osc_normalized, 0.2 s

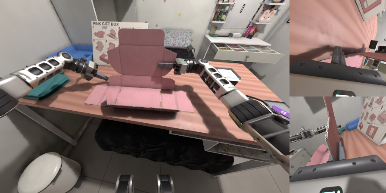R 596 -84 138, 10 99 0, 98 -10 -19, 2. L 620 241 32, 27 -68 -69, -8 -73 68, 0. Base. Head 0 46. Camera 120 0 385, 70 0 -72, 0 -100 0

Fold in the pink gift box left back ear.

[0.000, 0.000, 0.000, 0.000, 0.000, 0.000, 1.00, 0.029, -0.179, -0.037, -0.038, 0.083, -0.050, 1.00, 0.000, 0.000, 0.000, 0.000, 0.000]
